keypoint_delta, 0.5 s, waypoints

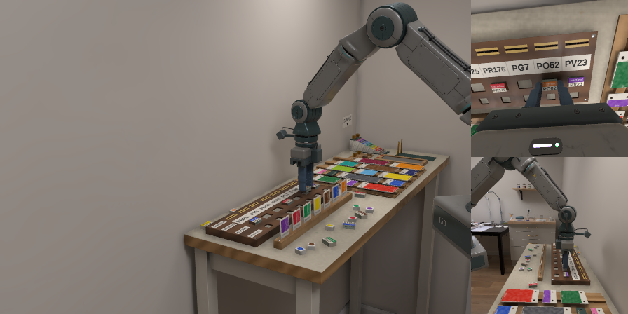R 199 467 1444, 0 100 -1, 57 0 82, 31. Base. Camera 491, -1 25 97, 100 2 0

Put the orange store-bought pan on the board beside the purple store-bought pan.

R500507500503501504497501496 B500500500
